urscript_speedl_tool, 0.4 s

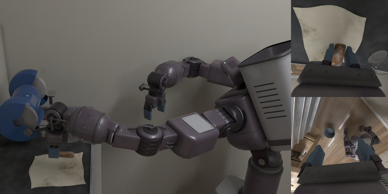R 86 900 1550, 0 100 0, 63 0 78, 94. L -313 880 1181, -11 99 -1, -12 0 99, 32. Camera 947, 2 47 88, 100 -5 0

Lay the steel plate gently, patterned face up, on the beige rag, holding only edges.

speedl(in_tool([0.000, 0.000, 0.000, 0.00, 0.00, 0.00]), a=5) # right
rq_move(0) # right
speedl(in_tool([0.001, -0.043, 0.099, 0.00, -0.26, 0.00]), a=5) # left
rq_move(255) # left
